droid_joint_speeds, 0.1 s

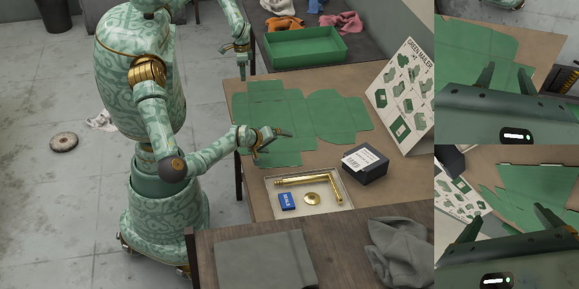R joints 25 59 -44 117 43 -37 -27, 497 -220 89, 69 44 -58, -69 13 -72, 110. L joints 108 51 -125 121 103 -69 89, 397 216 107, 1 -9 -100, 0 100 -9, 50. Torso joints 337. Base. Camera 311 -1563 1282, -2 75 -66, 100 -3 -6

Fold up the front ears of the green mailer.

[0.43, -0.17, -0.26, 0.02, 0.83, -1.01, 1.42, 0.00, 0.00, 0.00, 0.00, 0.00, 0.00, 0.00, 0.00, 0.54, 0.000, 0.000, 0.000, 0.00]
